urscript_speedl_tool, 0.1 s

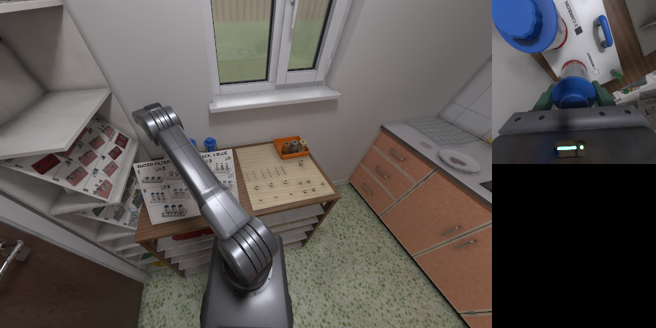R -436 641 751, 0 100 0, -30 0 -95, 70. Base. Camera 777, 0 72 69, 100 0 0

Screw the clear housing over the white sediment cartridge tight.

speedl(in_tool([0.000, 0.000, 0.000, 0.00, 0.00, 0.00]), a=5)
rq_move(67)
set_base([0.000, 0.000, 0.00])
